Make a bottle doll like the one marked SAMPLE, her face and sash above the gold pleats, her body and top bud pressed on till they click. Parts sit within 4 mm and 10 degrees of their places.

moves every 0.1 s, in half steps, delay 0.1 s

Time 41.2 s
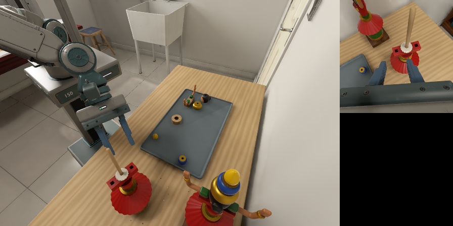C546 R470591318537577448419500442043e371503345

R555526612495486497500e561514488
R556526610496486495500e570520487
R554526610496488495500e577524491
R552526611496488495500e587528494
R554526610494488496500e595530500
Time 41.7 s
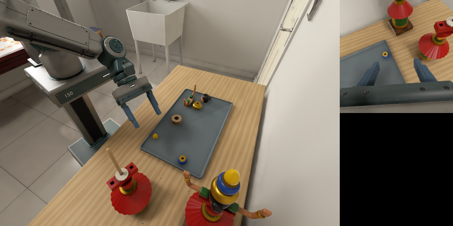C546 R484598348546573449426500433074e390509343

R554526610494488496500e601532506
R555526612496488495500e603534512
R554526610496486495500e606536521
R552526611496486495500e607538529
R552526611496488495500e606540540
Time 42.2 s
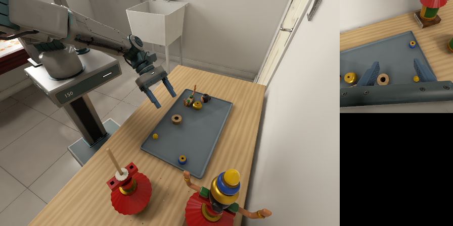C546 R498605378555568452434500425074e418518348

R554526610496488495500e605542547
R552526611494488496500e601542555
R552524611496486495500e595542563
R552526611496486495500e588542567
R552526611496488495500e584544573
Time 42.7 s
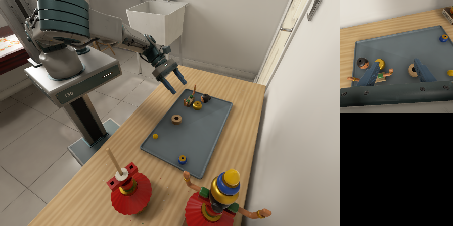C546 R511612407563564456443500418074e444529363

R552524609496488495500
R546522598496488495500
R540518586498490494500
R532516569499492496500
R527512554499494498500
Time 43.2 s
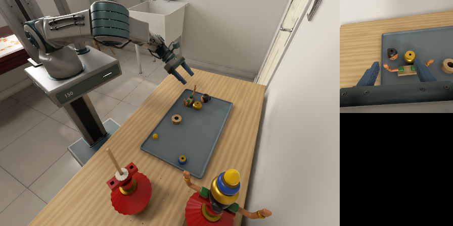C546 R523618432570560461451500413074e460538382

R514506529499496498500
hold
hold
R500500500
R502504499500500500460
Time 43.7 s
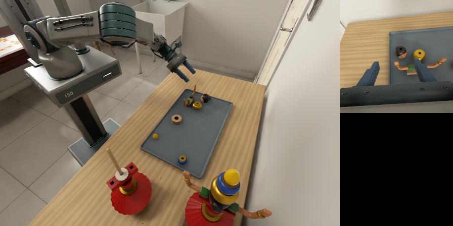C546 R525618436571559462453500412074e462539385

R512520492500500500460
R524538483500500500460
R528544484
R525540485
R518530490500500500482
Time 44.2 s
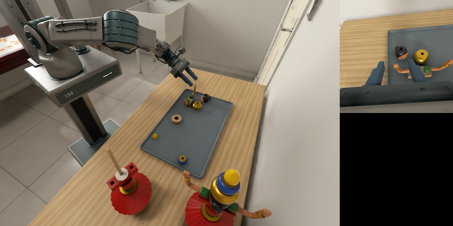C546 R530627433571559462453500412034e463545385

R511522490
R507512496
hold
hold
R498500501502500499467
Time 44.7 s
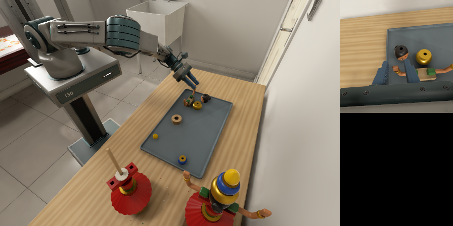C546 R532630432571559461452499412033e463547385

hold
R499500498500500500500
hold
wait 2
R500480500
R499458498
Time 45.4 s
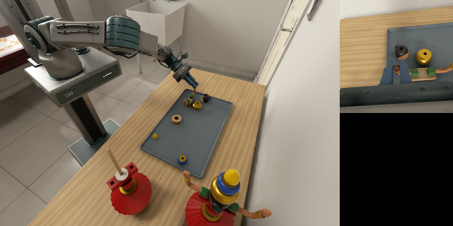C546 R532630432571559462452500412012e463546385

R497434491e486462484
R490422478500502500500
R480420448500504500500
R468424418500506500500
R460436395500508500500
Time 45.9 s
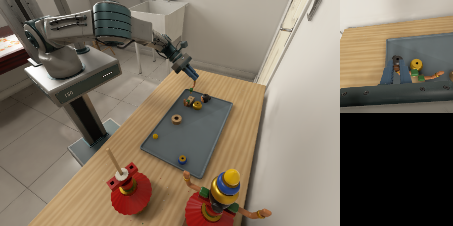C546 R529612424570559460451500413012e454532375

R457448386500508500500
R457458384500508500500e414454428
R456462382500508500500e409458431
R455466380500508500500e406460439
R455466380500508500500e402460449
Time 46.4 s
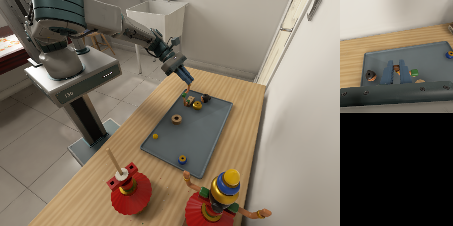C546 R518599393567559456445500417012e431519356

R453468381500510500500e401462455
R455468380500510500500e401464462
R455468380498508501500e401468470
R455468378498508501500
R453468379500508500500
